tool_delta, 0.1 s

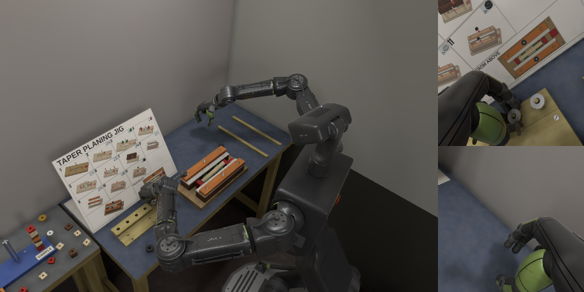R 6 1067 1296, 0 100 0, -85 0 53, 41, tips 15 19 124, 24 75 125, 6 74 126, -10 40 66, -21 39 59. L -187 1175 893, 0 100 0, 76 0 -66, 16, tips 15 -30 125, 24 -60 126, 7 -62 125, -10 -40 61, -21 -40 55. Base. Camera 1204, 5 68 73, 100 -7 0

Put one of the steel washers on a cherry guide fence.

R500500500500500500501t500500500i499500500m500501500r500500500l500500500 L506500484500500500485t501494499i499504498m500502499r500499499l500500499 B500500500
